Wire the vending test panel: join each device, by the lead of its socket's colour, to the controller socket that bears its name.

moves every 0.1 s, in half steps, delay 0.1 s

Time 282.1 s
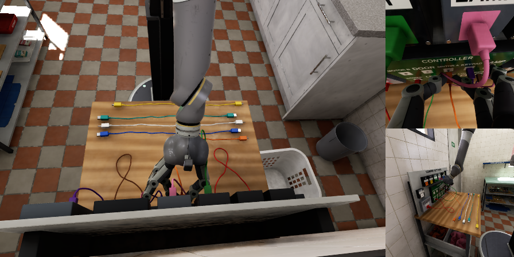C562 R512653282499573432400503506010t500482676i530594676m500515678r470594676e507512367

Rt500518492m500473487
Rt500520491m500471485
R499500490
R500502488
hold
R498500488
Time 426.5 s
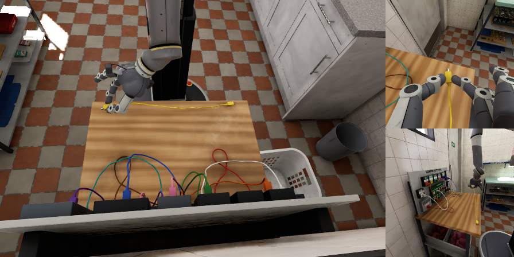C562 R452660357436573476466501594011t500479676i530597675m500513677r470596675e495512368

R503456449500464500500t500517493m500477489
R508456451500462500500t500519492m500474487
R512458456500464500500
R521460461498464500500t500518492
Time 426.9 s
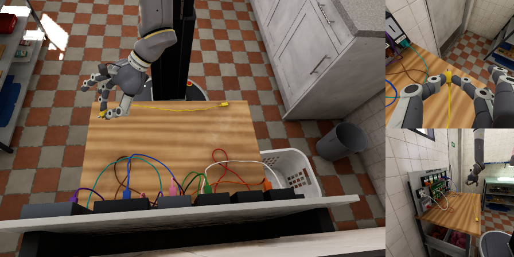C562 R453651346444573461444501583010t500480676i530595676m500513677r470595676e492502374

R530462464498462498500
R541466471500462498500
R551468475500464500500
R566472481500464500500
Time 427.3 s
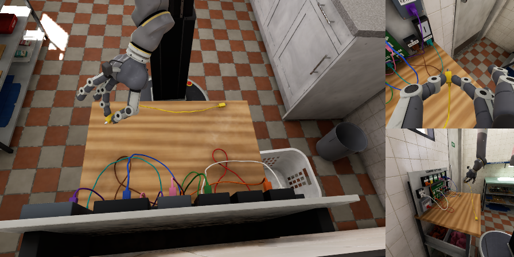C562 R460642338458573447423502564010t500480675i530595676m500513677r470595676e489493380

R577476484500462500500
R583480489500462498500t500516493i500499500m500477489
R590486492500466498500t500518492m500474487
R594492492500470500500
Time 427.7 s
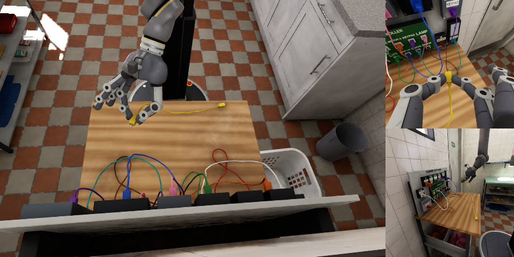C562 R479636334476573436407501536010t500480675i530594676m500513677r470595676e492488385

R599498487500474500500t500516493m500477489
R601502483500478498500t500510496i500499501m500486494r500499501
R600506479500484498500t500508497i500500501m500489496
R596510475500488500500
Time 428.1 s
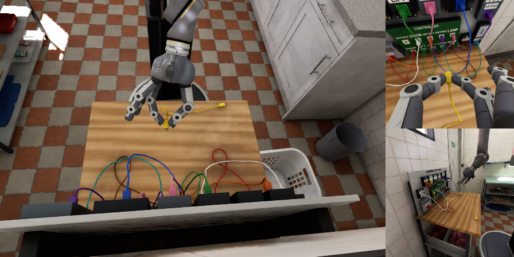C562 R502636331489573433402502518010t500480675i530594676m500514677r470594676e499487385

R593512474500488500500
R581510473500490498500
R564508478500492498500
R543506486
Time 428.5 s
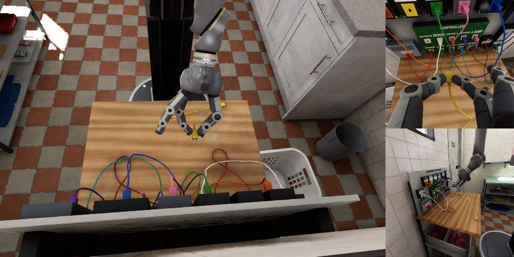C562 R520638325494573432401502511011t500480675i530594677m500514678r470594677e510490382

R525504493500498500500
hold
R500500498
R498500500
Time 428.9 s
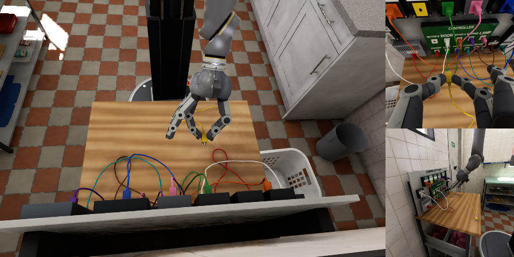C562 R526639323495573432400502509011t500480675i530594677m500514678r470594677e514492381

hold
hold
hold
R499502494
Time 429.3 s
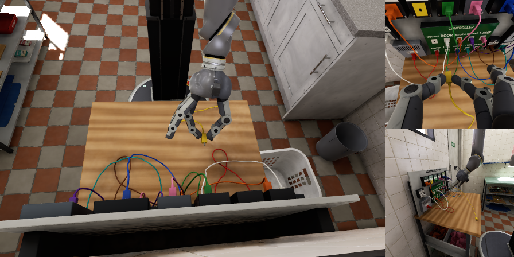C562 R526639323495573432400502509011t500480675i530594677m500514678r470594677e514492381

R502504488
R507508475
R511512460
R517518443
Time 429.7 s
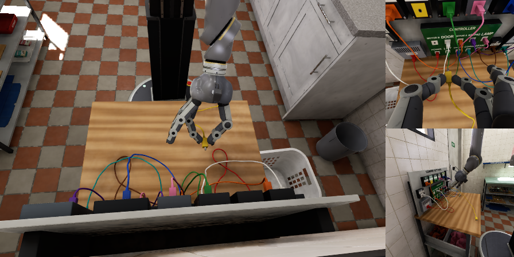C562 R527641319495573432400502509011t500480675i530594677m500514678r470594677e514493380

R524522434500498500500
R533526429t500509497i500501499m500487495r500501499
R537528429498500498500t500511496m500484493
R534526435t500513495m500481492
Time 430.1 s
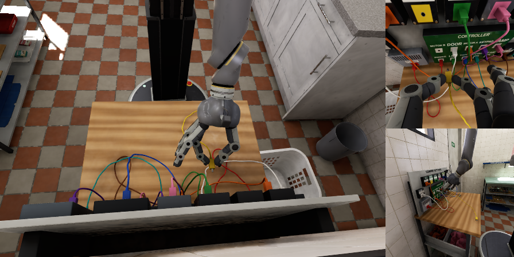C562 R533646304496573432400502508011t500480676i530594677m500514678r470594677e517500375

R529524442500500498500t500515494m500479490
R520522451t500517493m500476489
R511518462t500518492m500474487
R505510477m500473486
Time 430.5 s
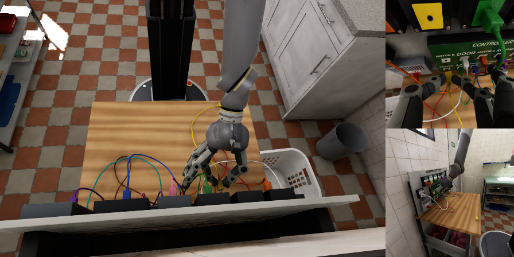C562 R539652292496573432400503509010t500480675i530595676m500513677r470594676e522509371

R500504488t500516494i500499500m500476489
R499502496t500510496i500498501m500484493r500499501
Rt500508497m500488495
Ri500499501
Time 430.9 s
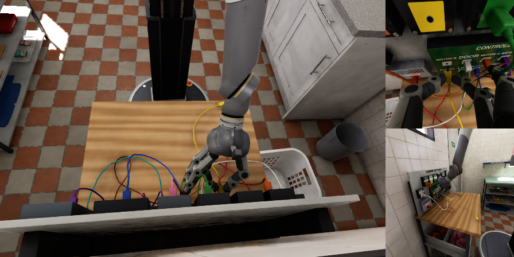C562 R539653289496573432400503508010t500480675i530594676m500513677r470594676e522512370

hold
R500500498
R499500490500494498500
R498500484500490500500
R498500484500492500500t500509497i500500499m500486495r500501499
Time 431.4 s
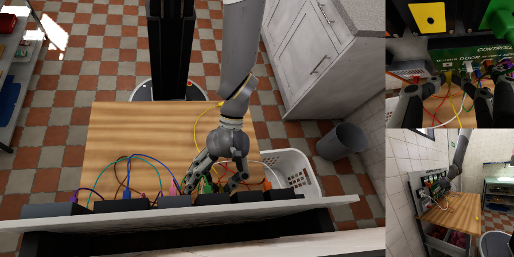C562 R539653288498573431400503506011t500480675i530595676m500514677r470594677e521512369

R500500486t500511496m500483493
R502500488t500513495m500480491
R502500488t500515494i500499501m500478490
R501500490t500517493m500475488
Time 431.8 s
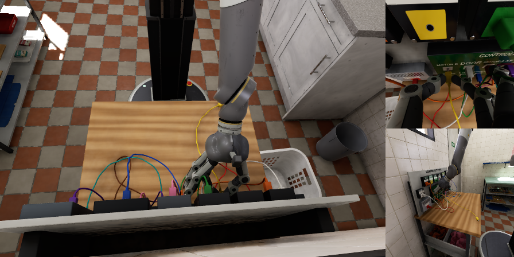C562 R539653285500573431400503504010t500480675i530596675m500513677r470594676e520513368

R501500490t500519492m500473486
Rm500473487
hold
R499500492
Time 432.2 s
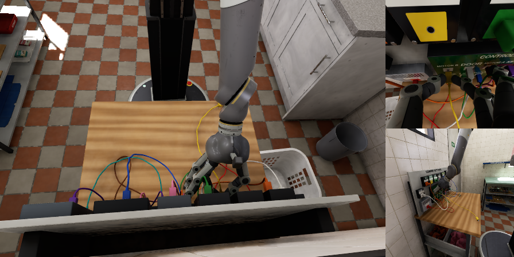C562 R539653285500573432400503504009t500480675i530597675m500513677r470594676e520513368

hold
hold
R499502490
R500502486
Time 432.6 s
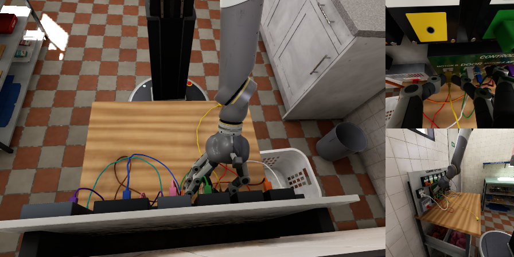C562 R539653285500573432400503504009t500480675i530597675m500513677r470594676e520513368

R500502482
R499502478
R499502476
R499502476
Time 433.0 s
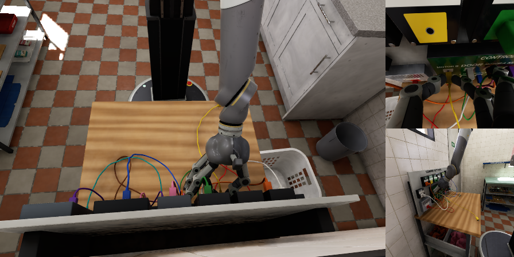C562 R539653284500573432400503504009t500481675i530597675m500513677r470594676e520514368

R499502476
hold
hold
hold
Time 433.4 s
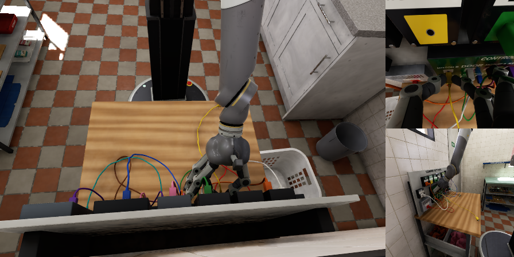C562 R539653283500573432400503504009t500481675i530597675m500514677r470594676e521514368

R498502486t500521491i500499501m500468483r500501500
R499500494t500526488i500499500m500461477r500502499
R499500494t500519492i500507497m500471485r500509496
R499500494t500506498i500517490m500492496r500517491
Rt500496501i500523485m500507501r500522487
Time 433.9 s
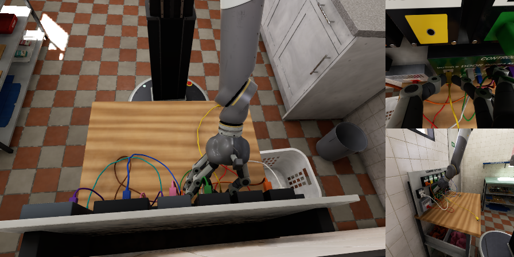C562 R539653284500573432400503503009t500481675i530599674m500513677r470597675e520513368

Rt500495501i500521484m500509501r500518488
Rt500494501i500517486m500509501r500512491
Ri500512489m500505501r500507494
Rt500498500i500508492m500501500r500505495
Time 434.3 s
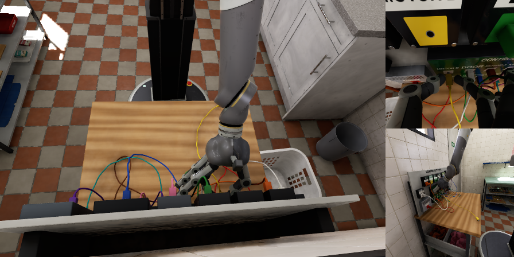C562 R539653283500573431400503503021t500477676i530623658m500521678r470620661e520514368

R500500502
R499508506501502504500r500503497
R498514512501504506500i500503497r500505496
R499510510i500501498
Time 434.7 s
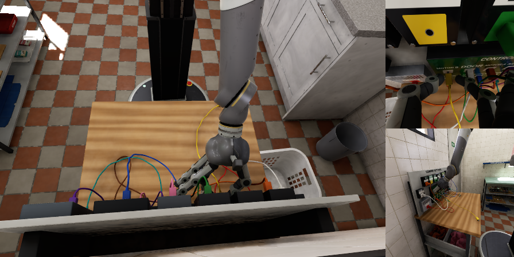C562 R539654283499573432400502504024t500475676i530627655m500523678r470621661e521514368

Ri500500499r500504496
Ri500499501r500501499
Rt500504500i500499500m500496500
R500500500i500501499m500495500
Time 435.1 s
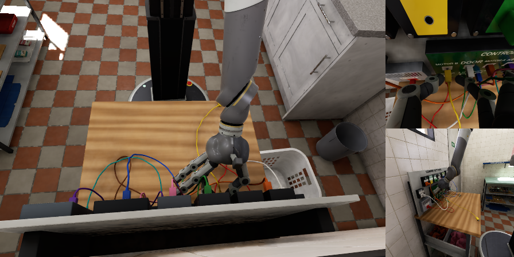C562 R539655285497573432400501505024t500475676i530624658m500523678r470625657e523515368

Rt500504500m500495500
Rt500504500m500495500
Rt500499500m500495500
Rm500495500
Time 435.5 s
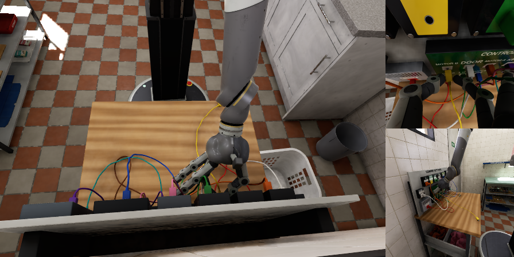C562 R539655285497573432400501505015t500479676i530622660m500517678r470625657e523515368

Rt500501500m500499500
Rt500515494i500501499m500480490r500496503
Rt500529487i500497502m500462477r500493506
Rt500537480i500494505m500451465r500493506
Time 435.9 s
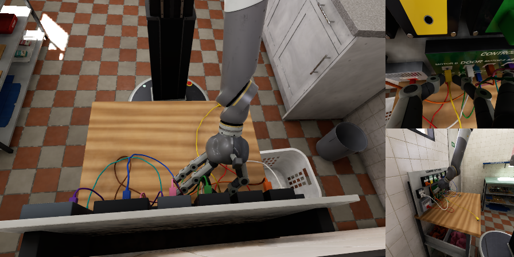C562 R539655285497573432400501505012t500479676i530622660m500514678r470624657e523515368

R500500498i500492506r500492506
R499500490i500494504r500492506
R497498480i500495503r500492506
R499498474i500499501r500492505
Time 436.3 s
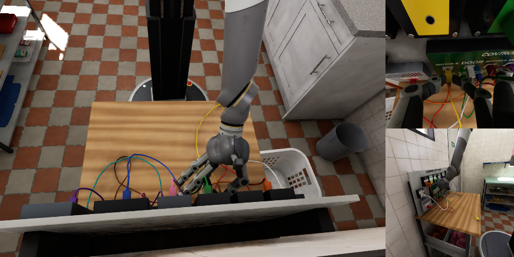C562 R539655284497573432400501505008t500482675i530610669m500514677r470615665e523515368

R498498470t500533482i500502499r500492505
R498496466i500503498r500492505
R497496464r500492505
Rr500492504
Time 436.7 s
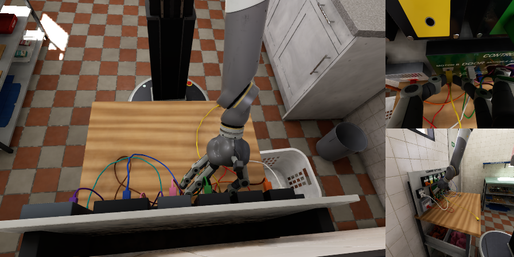C562 R540655284497574433400501505008t500482674i530608671m500514677r470606671e523515368

Ri500499500r500495502
hold
Ri500497502r500496501
Ri500494503
Rt500532483m500452467r500498501
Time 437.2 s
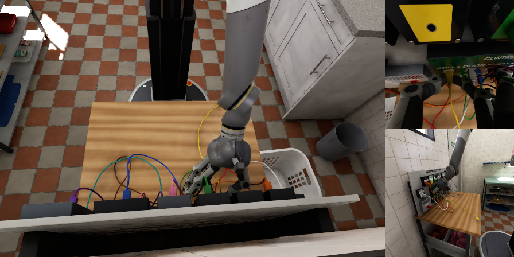C562 R540655283497574433400501505008t500482674i530607671m500514677r470597675e524515368

R498500482t500524489i500501499m500463478r500507497
R499500490t500507498i500515490m500487494r500516491
R499500494t500495502i500516489m500506501r500522487
R499500496t500493502i500517488m500508501r500517489
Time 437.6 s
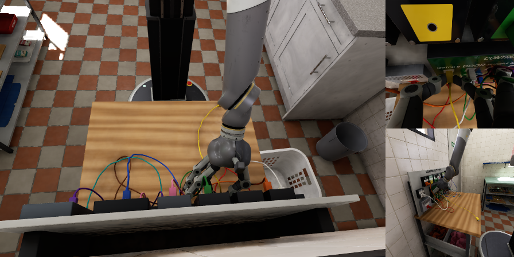C562 R540655283497573432400501505009t500482674i530607671m500515677r470601673e524515368

R499494504t500492502i500515487m500509502r500513490
R498488518t500494501i500513489m500506501r500510492
R497476537t500498500i500509491m500503500r500507494
R493466551i500503497m500500499
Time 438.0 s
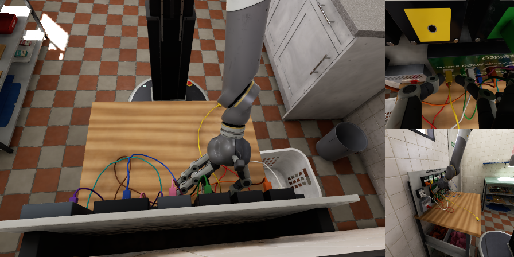C562 R540654284497573432400501505025t500475676i530626656m500523678r470621660e523513369

R483466569502498500500i500497503m500499500
R476468582502494498500t500501500
R473474586500488498500i500496504
R473480584500480498500
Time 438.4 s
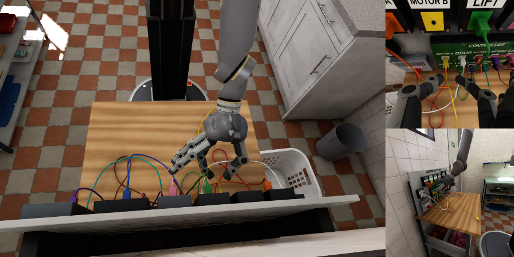C562 R537647297498573432400501504025t500475676i530628654m500523678r470624657e518503374

R478486581500472500500
R484490579500466500500
R491494574502464498500
R495498567502464498500
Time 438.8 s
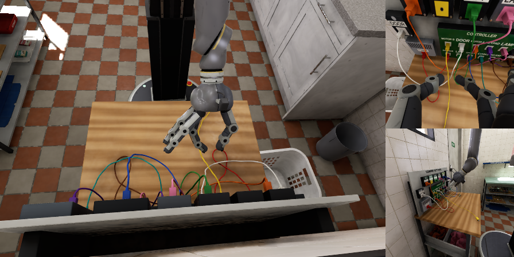C562 R532642318512573433401501483024t500475676i530625656m500523678r470624657e505496377

R498502559500462500500e448498505
R501506552500462500500e452504502
R502510546500464498500e450510501
R502514544502464498500
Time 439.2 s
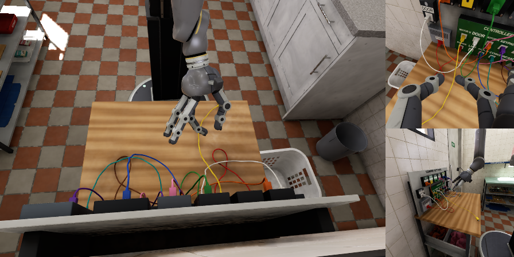C562 R532642331530573439410501457024t500475676i530625656m500523678r470624657e493495378

R503516542502462500500
R505518540500462500500
R505520540500464500500
R505522540502464500500
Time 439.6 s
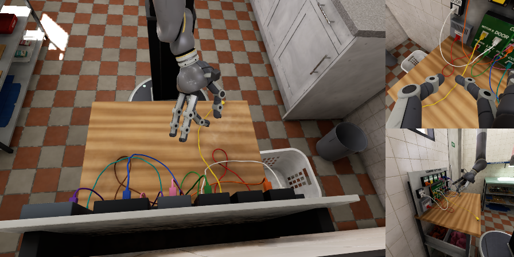C562 R533646341547573450426501433024t500475676i530625656m500523678r470624657e484498378

R505522540502464498500e477522491
R507524539500464498500e484524488
R509526539500462500500e486524488
R509528541502462500500e492526485
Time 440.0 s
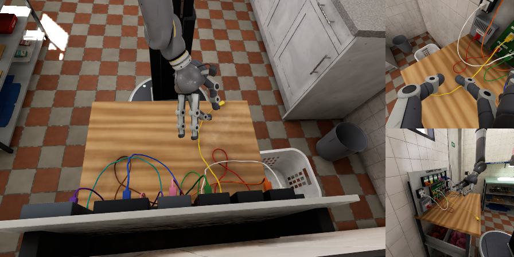C562 R535651351559573464447502415024t500475676i530625656m500523678r470624657e479503376

R507530541502464500500
R509534539500464500500
R511534539500464500500
R509534539500464502500
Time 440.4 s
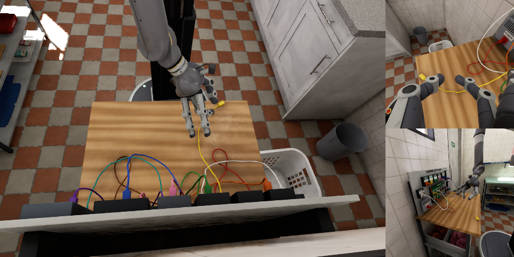C562 R537658360567573483473502404024t500475676i530625656m500523678r470624657e478509372

R509536537500464502500
R511536537500464500500
R511538537500464500500
R511538535500464500500
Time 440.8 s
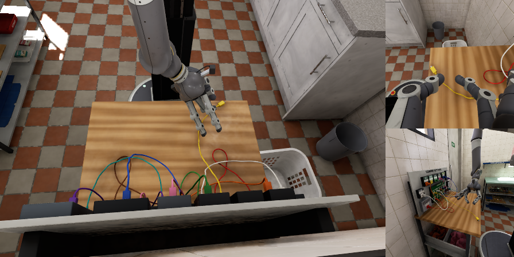C562 R539666369569573502501501400024t500475676i530625656m500523678r470624657e483517367

R508534531502468502500
R508528527500474502500
R507520519500482500500
R504512514500488500500
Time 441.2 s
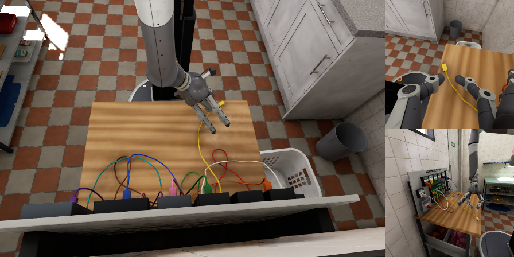C562 R541673377566573518525501403024t500475676i530625656m500523678r470624657e491524363

hold
hold
hold
R508506503
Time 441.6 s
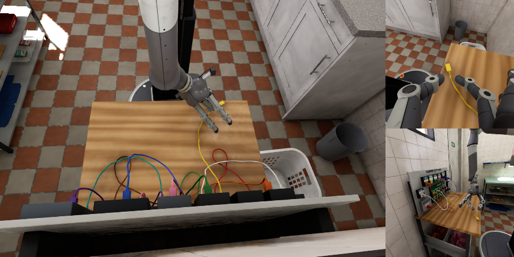C562 R542675378565573522531501405024t500475676i530625656m500523678r470624657e493526362

R517512506500498500500
R530522512500496500500
R540530515500496502500
R536532513
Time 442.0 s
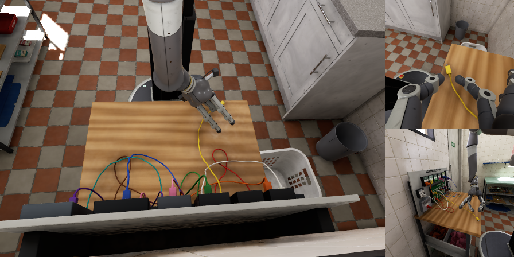C562 R544677379565573523532501405024t500475676i530625656m500523678r470624657e495529361

R528532511500498500500
R515530506
R504528501
R500520500
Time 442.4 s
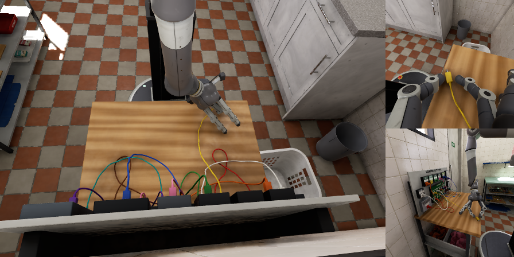C562 R552685382564573524534502406024t500475676i530625656m500523678r470624657e499536359

R500512500t500504500m500495500
R499508496t500505500
R501508494m500494500
R501510492t500505500m500494500
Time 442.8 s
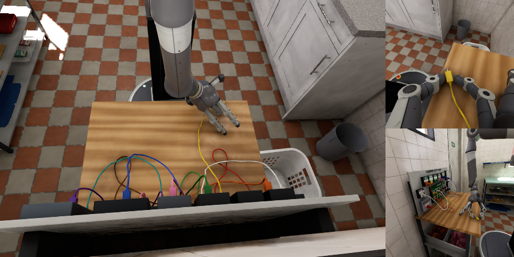C562 R552687382564573524534501406020t500476676i530625656m500520678r470626655e498539359

Rt500506500m500494500
R501510494t500507499m500494499
Rt500503499m500498499
Rt500509496i500497503m500489495r500498502
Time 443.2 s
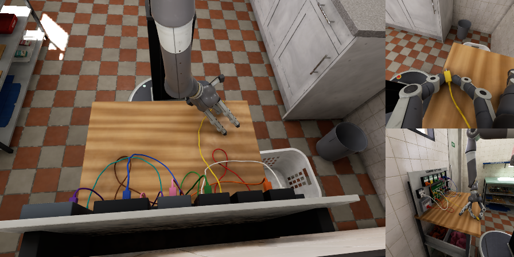C562 R552687382564573524534501406014t500477677i530625656m500514679r470626655e499538359

Rt500516493i500493506m500479490r500495504
Rt500522491i500493506m500472486r500493506
Ri500492506
Ri500492506r500493506
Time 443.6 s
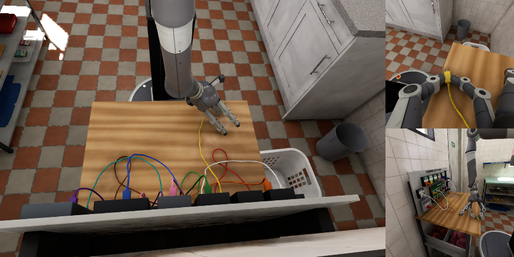C562 R552687382564573524534501406010t500478676i530620661m500511677r470625656e499538359

R499504496i500492506r500493506
R500498498i500492505r500493506
R502484500504504501500i500492505r500492506
R500466498504508501500i500492505r500492506
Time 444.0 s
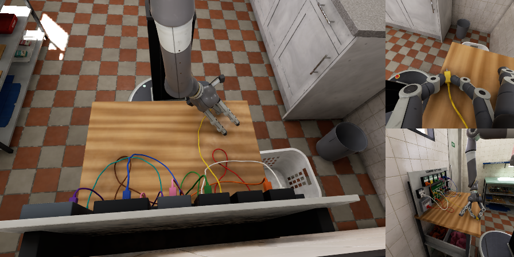C562 R552687381564573523534500406010t500478676i530611668m500511677r470622659e498538359

R499452490502514500500i500492505r500492506
R499446480502522500500t500514495i500492505m500482492r500492505
R498448470502530500500t500510497i500493504m500489496r500492505
R497450462500534500500i500496502r500492505
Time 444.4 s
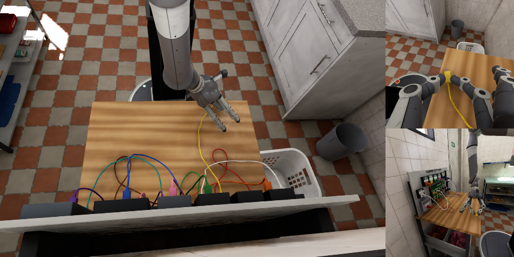C562 R552677379566574517523502403010t500478676i530601674m500511677r470612666e495528361

R499452458500536498500r500493504
R498452456500538498500m500488495r500493504
R498452456500538500500t500511496i500499500m500487494r500493504
R498452456500536500500
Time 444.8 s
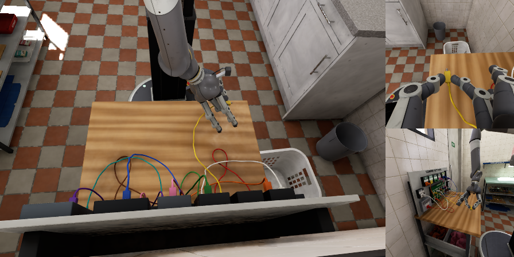C562 R552666369568573498495502400011t500478676i530597676m500512678r470603671e486518366

R499450458500536498500i500498500r500495503
R497448458500538498500t500513496m500484493r500495503e503452526
R497448458498538500500t500510497i500498501m500488495e514450526
R499448460498536500500t500512496m500485494e516450526
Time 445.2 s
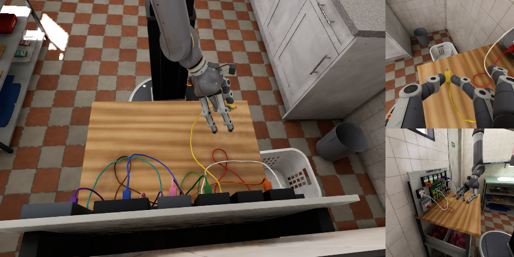C562 R551656360565573481470502405011t500478676i530595676m500512677r470598675e484508372

R497450458500536500500t500513495m500482492e520452528
R494450456500538500500t500516494m500480490
R494450454498538500500t500517493m500477488
R494450454498536500500t500519492i500501500m500474487
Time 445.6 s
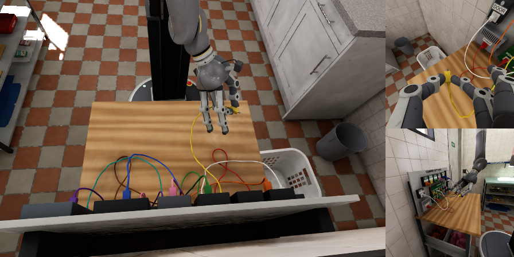C562 R550643349555574461441502419010t500478676i530594677m500512677r470595676e488496378

R492454453500536500500t500520491m500474486
R492456451500538500500t500520492
R491458449498538500500
R493462446498536500500
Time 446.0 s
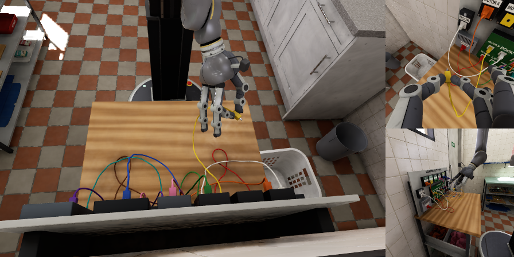C562 R548633338542574447420502440010t500479676i530595677m500512677r470595676e495486386

R491464445500538500500
R491466443500538500500
R490470439498538502500
R491474431498538502500
